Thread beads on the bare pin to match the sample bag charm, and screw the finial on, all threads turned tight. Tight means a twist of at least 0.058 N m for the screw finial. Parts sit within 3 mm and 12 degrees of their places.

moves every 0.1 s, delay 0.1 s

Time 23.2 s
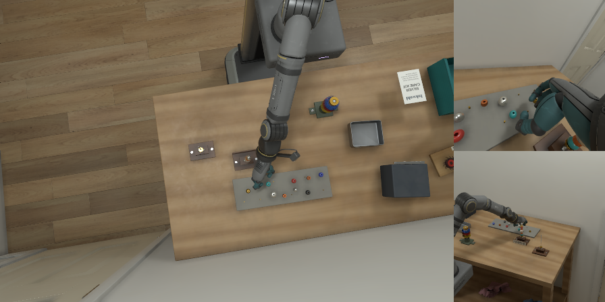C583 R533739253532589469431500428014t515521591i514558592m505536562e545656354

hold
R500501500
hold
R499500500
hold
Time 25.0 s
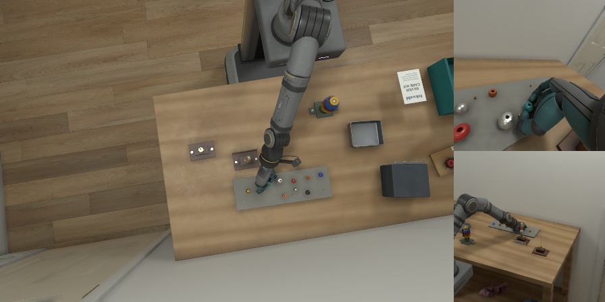C583 R536750250532589468431499428014t514521591i514558592m505536562e550662346

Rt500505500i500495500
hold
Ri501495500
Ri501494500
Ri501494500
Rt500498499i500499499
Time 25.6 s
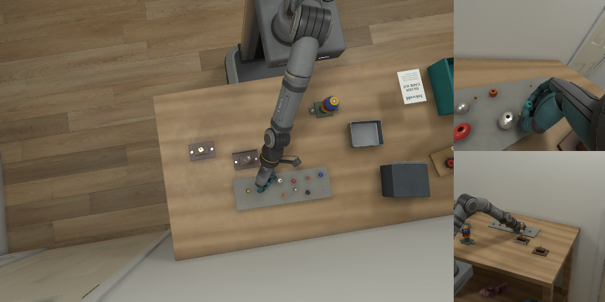C583 R536750250532589468431499428007t514525591i515553592m505536562e550662346

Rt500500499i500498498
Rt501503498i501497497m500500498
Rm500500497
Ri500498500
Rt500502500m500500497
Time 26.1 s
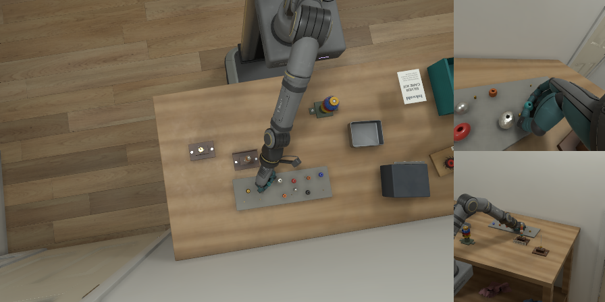C583 R536750250532589468431499428006t515525590i516550591m505536561e550662346

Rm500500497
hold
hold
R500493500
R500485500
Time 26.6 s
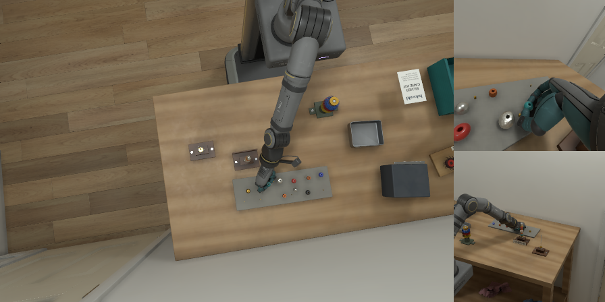C583 R536750250532589468431499428006t515525590i515551592m505537557e550662346

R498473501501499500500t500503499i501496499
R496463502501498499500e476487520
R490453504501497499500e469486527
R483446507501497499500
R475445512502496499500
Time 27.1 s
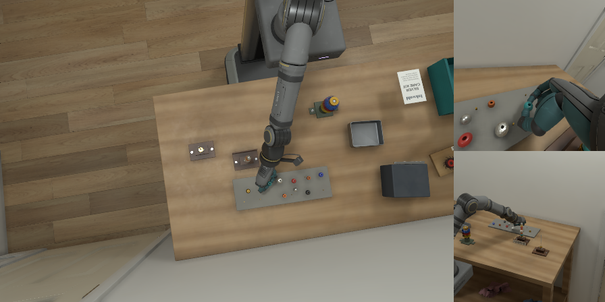C583 R535738251533589470432501427006t514525590i515550592m505536557e544657353

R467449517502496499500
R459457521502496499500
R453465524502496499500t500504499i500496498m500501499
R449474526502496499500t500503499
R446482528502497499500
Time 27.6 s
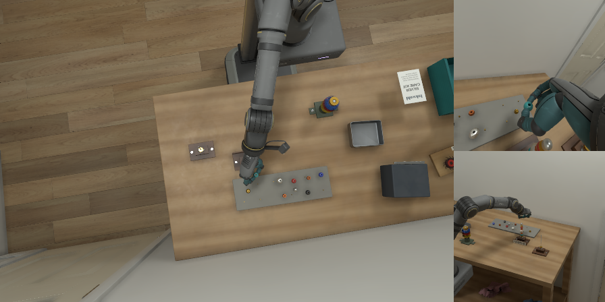C583 R520717259535590474436503423006t514525590i515550592m505537556e531653367

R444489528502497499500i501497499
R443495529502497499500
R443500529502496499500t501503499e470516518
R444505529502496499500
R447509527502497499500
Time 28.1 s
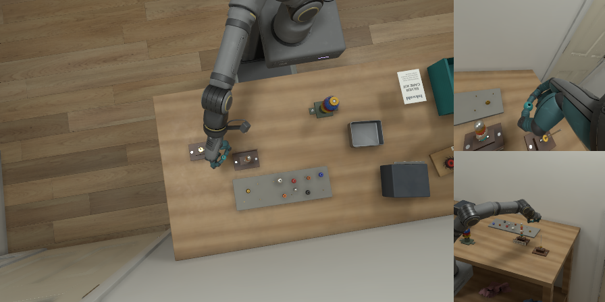C583 R495712272538590479440506420006t514525591i516550592m505537556e520656376

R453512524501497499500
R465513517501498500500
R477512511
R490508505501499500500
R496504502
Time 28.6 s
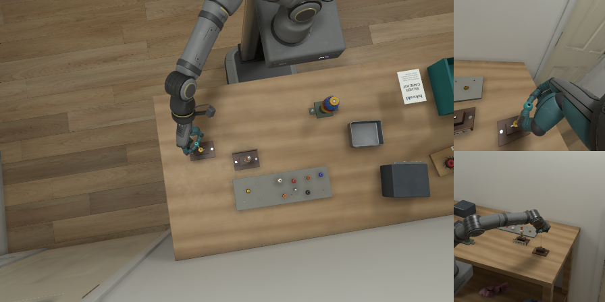C583 R476717282540590482444508418006t515525591i516550592m505537556e510664380

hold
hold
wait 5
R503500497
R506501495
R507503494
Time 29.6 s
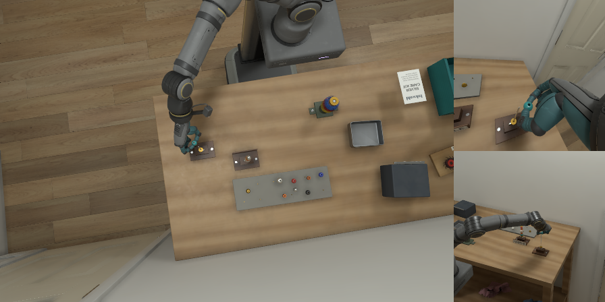C583 R475718282540590483444509417006t515525591i516550592m505537556e510665380

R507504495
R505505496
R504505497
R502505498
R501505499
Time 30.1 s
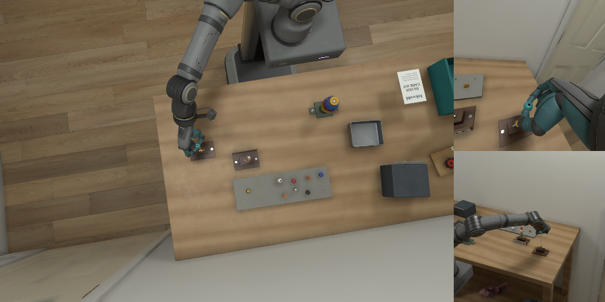C583 R478719280540590483444509417006t515525591i516550592m505537556e510665379

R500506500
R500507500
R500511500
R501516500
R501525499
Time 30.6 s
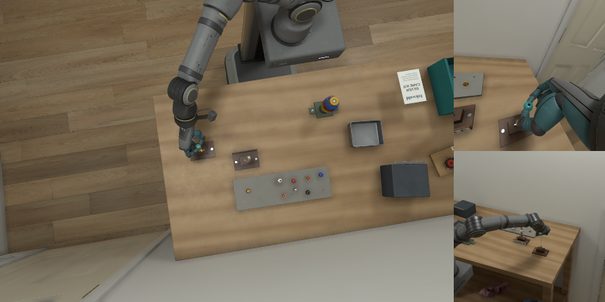C583 R478723280540590483444509417006t515525591i516550592m505537556e509666378

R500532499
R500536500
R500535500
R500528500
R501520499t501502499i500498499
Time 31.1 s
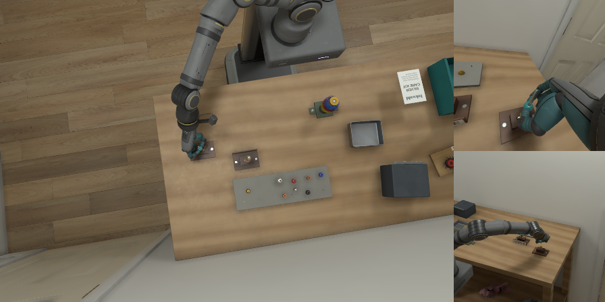C583 R478736280540590483444509417006t515525591i516550592m505537556e506670378

R501511499t500501500i500499500
Rt500499500i500501500
R500501500t500498500i500501500
Rt500498500i500502500
Rt500497500i500503500
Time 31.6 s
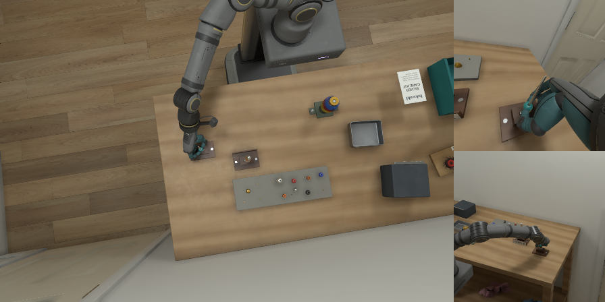C583 R478742280540590483444509417008t515524591i515551593m505537556e505672377

Rt499495500i499507499m500500501
Rt499497500m500499504
Rt499500500
Ri500501500m500500504
Rm500500503
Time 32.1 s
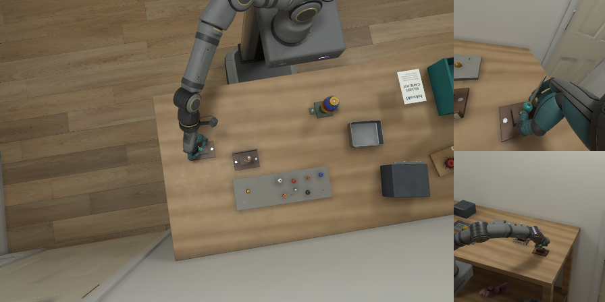C583 R478742280540590483444509417015t514520591i515558592m505537559e505672377

hold
Rm500500502
Ri499500500
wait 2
R500489500
R500477500
R500460500e507487505
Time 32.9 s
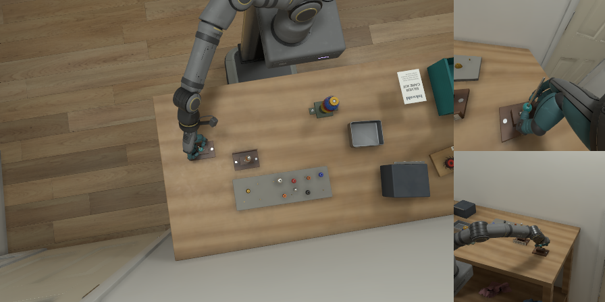C583 R478740280540590483444509417014t514521591i514558592m505537562e506672377

R501451499e508486505
R501451499t500502499i500497499m500500499
R503457499t500501500i500498500m500499500
R515468496500498500500t500502499i500498499m500500499
R529476493499497500500t501500500i500500501m500500501
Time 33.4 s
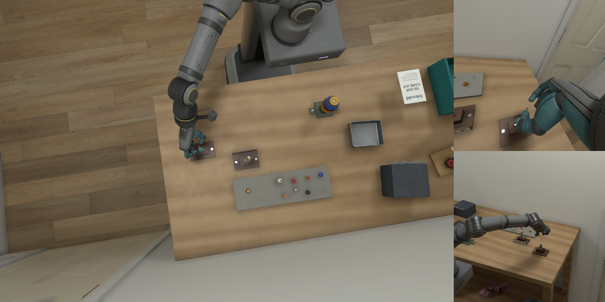C583 R478720280540590483444509417012t514522590i514556591m505536562e509666379

R545483489499496500500i500500501
R555487486498496500500i500500501
R562492485499496500500i500500499
R564496485498495500500i500500499
R565500484498495500500
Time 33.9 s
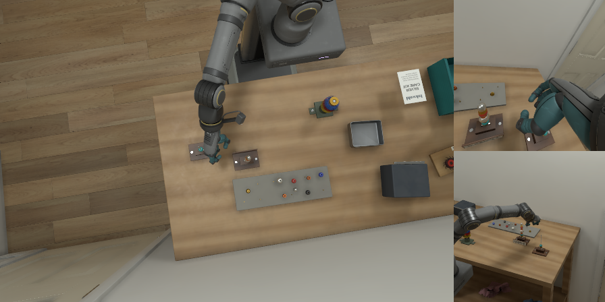C583 R500714275541590483449507414012t515522590i514556592m505536563e517657379

R564503484498495500500
R563507484499495500500
R562509484499495500500e517494487
R562513484498496500500e516496485
R561517485498496500500
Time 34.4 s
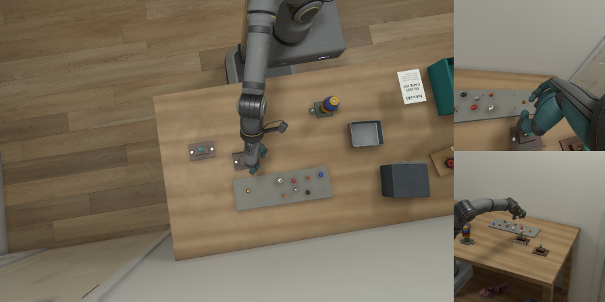C583 R529716267541590484456505410012t515522590i514556591m505536563e527652375

R560522485498495500500
R558526485498495500500
R555531485498495500500
R551536486498496500500
R544540487499496500500
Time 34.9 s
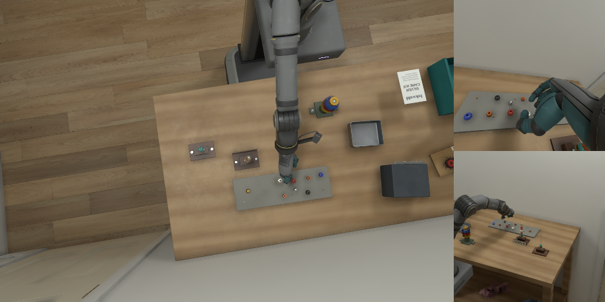C583 R555727261543589485463502407012t515522590i514556591m505536563e535652365

R537540489499496501500
R526533492499497501500
R517524495499498501500
R507513498499499500500
R503506499
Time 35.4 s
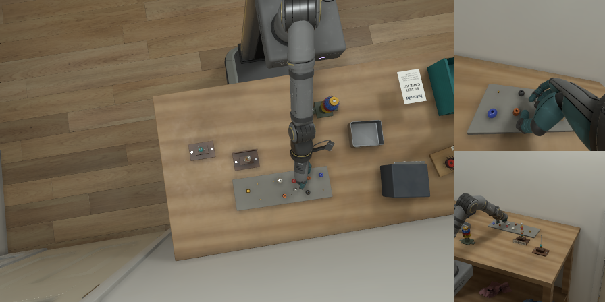C583 R568742257542589486467500406012t515522590i514556591m505536563e543657353

hold
hold
hold
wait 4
R502504499
R504509498
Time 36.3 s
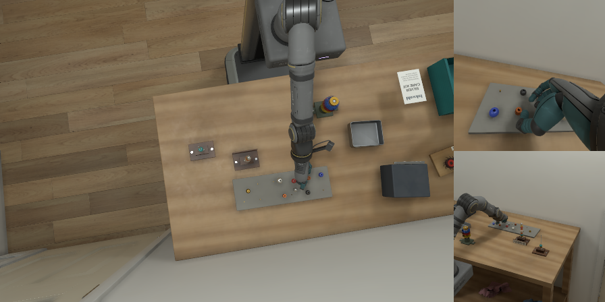C583 R569743257543589485467500405012t515522590i514556591m505536563e544657352

R506514497
R506515497
R505513498
R505510498
R503506499
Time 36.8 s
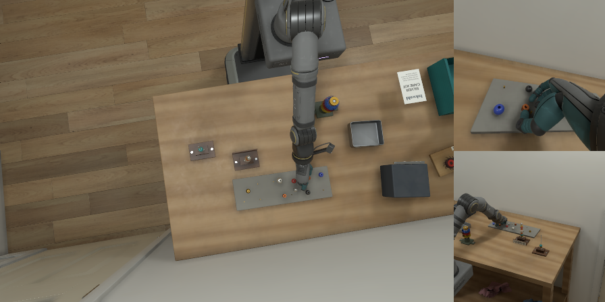C583 R571749255543589485467500405012t515522590i514556591m505536563e547660349

R501503500
hold
hold
hold
Rt500505500i501495500
hold
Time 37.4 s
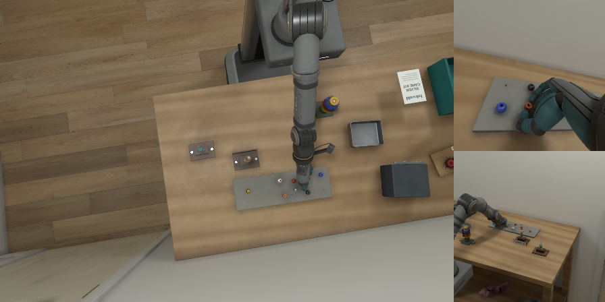C583 R572750255543589485467500405012t515522590i514556591m505536563e548660348

hold
Ri500495500
Ri500495500
Rt500497500i500499500
Rt500500499i500499499m500500499
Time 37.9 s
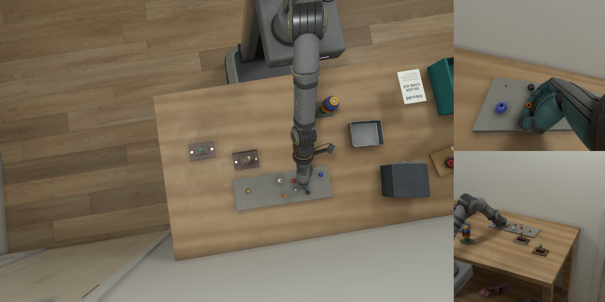C583 R572750255543589485467500405005t515526591i515550592m505536563e548660348

Rt500504498i501497498m500500497
Ri501496497
Rt500504498m500500497
Rt501505498i501494498m500500497
hold
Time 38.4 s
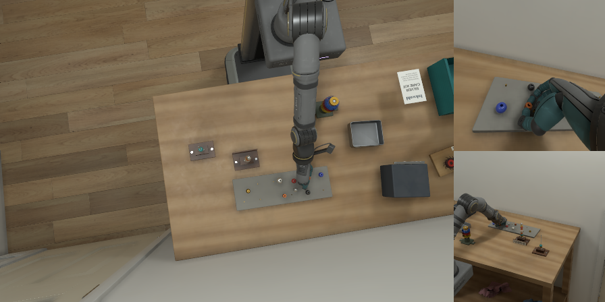C583 R572750255543589485467500405004t515527590i516549591m505537559e548660348

Rm500500497
Rt500506498
Rm500500497
hold
R500496500
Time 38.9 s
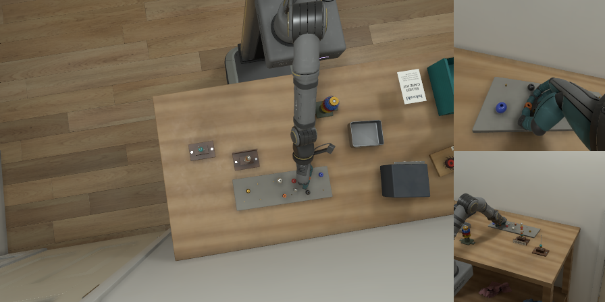C583 R572750255543589485467500405003t515527590i516549592m505537555e548660348

R500490500i501494497m500501498
R497479500500501500500
R493468502500502500500
R484458504500503500500
R472453508500503500500
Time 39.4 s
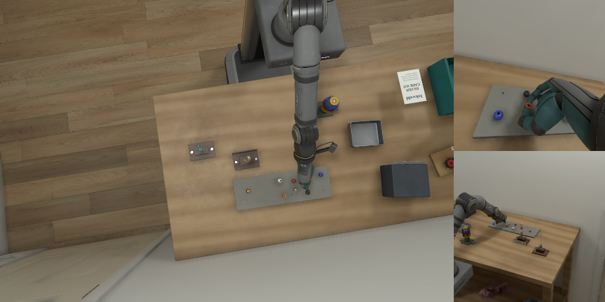C583 R570742256542589485466500406004t515527590i516549592m505538553e547658351

R461453510500504500500
R453457513500504500500
R448463514500504500500
R444469515500504500500
R442473515500504500500e474499528
